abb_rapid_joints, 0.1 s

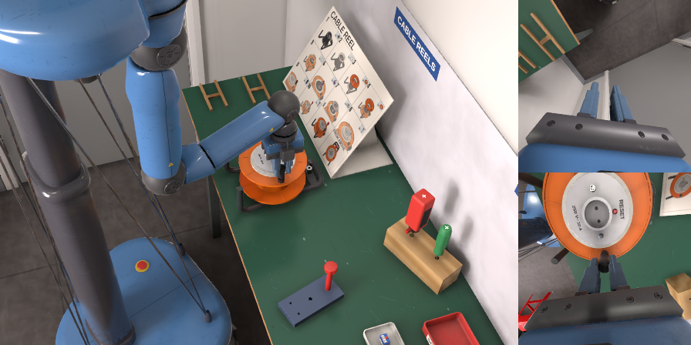R joints 5 -10 114 0 -104 104, 369 -242 155, 0 0 -100, 94 -33 0, 20. L joints 33 -5 118 0 -104 -1, 371 402 207, 13 8 -99, -53 85 0, 24. Torso joints 837. Base. Camera -368 -1112 1496, 39 51 -77, 80 -61 0
T_ROB_R: MoveAbsJ [5.3,-10.1,114.2,-0.1,-104.0,104.2], vmax, fine, tool0;
T_ROB_R: g_MoveTo 20.1;
T_ROB_L: MoveAbsJ [32.6,-5.1,118.4,0.0,-104.4,-0.5], vmax, fine, tool0;
T_ROB_L: g_MoveTo 23.9;
Set_torso [836.5];
Set_base [0.0,0.0,0.0];

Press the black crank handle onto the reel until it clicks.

T_ROB_R: MoveAbsJ [5.4,-10.0,113.5,-0.1,-103.4,104.1], vmax, fine, tool0;
T_ROB_R: g_MoveTo 0.2;
Set_base [0.0,-0.1,0.0];
